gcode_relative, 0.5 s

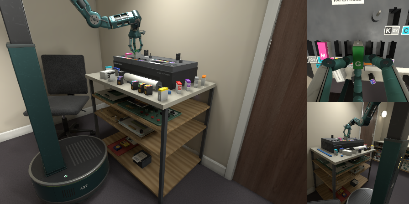R 571 -51 994, 10 10 -99, -39 -91 -13, 22, tips 0 -19 152, 18 10 152, -16 9 152. Base. Camera -142 -1149 1107, 58 71 -38, 78 -63 2

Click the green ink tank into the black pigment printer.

G91 G1 X-0.7 Y3.4 Z-2.6 A-4.3 B1.3 C-0.1 S7.5
